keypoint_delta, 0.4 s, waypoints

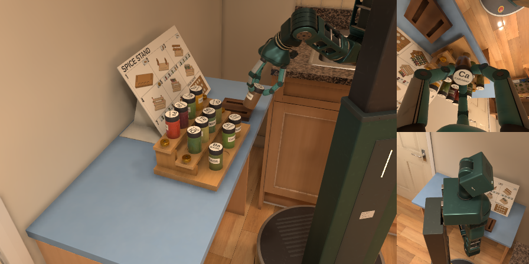R 174 496 948, -38 93 -4, 11 0 -99, 36, tips 0 -26 152, 23 13 152, -23 13 152. Base. Camera 680, -2 57 82, 100 3 0

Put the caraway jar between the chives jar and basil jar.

R379513385520509467518502496t500510496i486492494m514492494 B500500500
